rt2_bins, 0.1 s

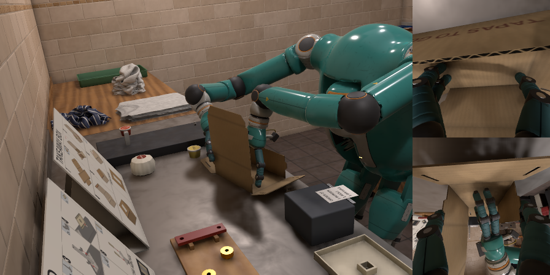R 503 -84 62, -12 76 -64, -99 -15 0, 126, tips 0 -75 145, 12 74 147, -12 74 146. L 499 3 18, 29 -3 -96, 4 100 -2, 120, tips 0 71 144, 12 -69 145, -12 -64 147. Base. Camera 1003 915 542, -36 -86 -36, -90 42 -10

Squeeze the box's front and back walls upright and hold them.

0 128 128 128 128 128 128 0 128 128 128 128 128 128 128 128 128 128 127 140 128 128 128 32 128 128 128 128 128 128 128 128 128 128 128 128
